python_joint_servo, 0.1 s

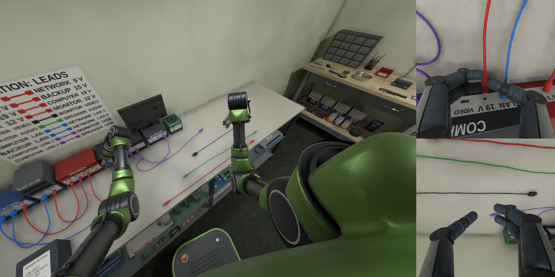R joints 16 24 118 -22 -103 -135, 585 -380 1046, 27 11 -96, -39 92 0, 29, tips 0 -23 145, 12 22 146, -12 23 147. L joints -5 37 65 -51 -107 -90, 673 279 893, 1 16 -99, -15 98 16, 5, tips 0 10 128, 12 -11 131, -12 -11 131. Torso joints 600. Base. Head -24 50. Camera 106 -32 1601, 58 -26 -77, -41 -91 0
right.servo_j([0.281, 0.422, 2.055, -0.376, -1.789, -2.354])
right.gripper.move(0.029)
right.move_thumb(0.000, -0.023, 0.145)
right.move_index(0.012, 0.022, 0.146)
right.move_middle(-0.012, 0.023, 0.147)
left.servo_j([-0.079, 0.650, 1.143, -0.888, -1.860, -1.570])
left.gripper.move(0.005)
left.move_thumb(0.000, 0.010, 0.128)
left.move_index(0.012, -0.011, 0.131)
left.move_middle(-0.012, -0.011, 0.131)
torso.move(0.600)
base.move(0.000, 0.000, 0.000)
head.move(-0.420, 0.874)

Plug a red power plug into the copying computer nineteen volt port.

right.servo_j([0.281, 0.421, 2.057, -0.375, -1.791, -2.355])
right.move_thumb(0.000, -0.024, 0.145)
right.move_index(0.012, 0.023, 0.146)
right.move_middle(-0.012, 0.023, 0.146)
left.servo_j([-0.070, 0.694, 1.029, -0.870, -1.822, -1.534])
left.gripper.move(0.000)
left.move_thumb(0.000, 0.002, 0.123)
left.move_index(0.012, -0.005, 0.127)
left.move_middle(-0.012, -0.005, 0.127)
